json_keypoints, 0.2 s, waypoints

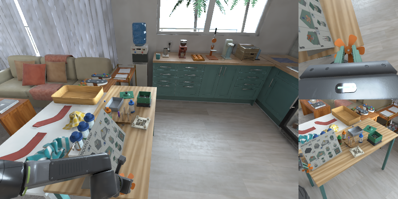R 354 -312 214, 52 -11 -85, -21 -98 0, 21. Base. Camera 22 -443 876, 84 5 -55, 6 -100 0
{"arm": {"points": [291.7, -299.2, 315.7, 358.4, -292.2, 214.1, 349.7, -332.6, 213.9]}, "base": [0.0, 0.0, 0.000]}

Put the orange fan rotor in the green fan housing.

{"arm": {"points": [292.0, -298.8, 307.2, 358.1, -294.0, 205.5, 350.3, -330.1, 205.4]}}
